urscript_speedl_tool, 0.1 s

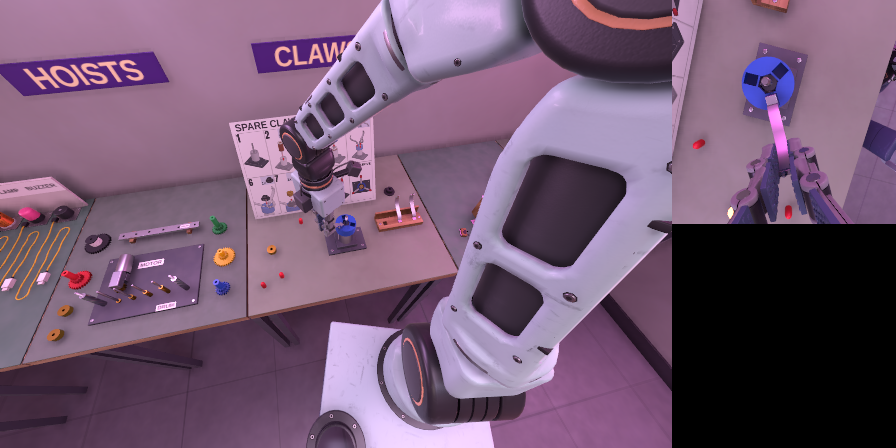R -26 513 342, 6 100 6, 66 0 -75, 11. Camera 1519, 0 83 56, 100 0 0

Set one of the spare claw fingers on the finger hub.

speedl(in_tool([0.015, -0.002, 0.014, -0.08, -0.21, 0.00]), a=5)
rq_move(255)
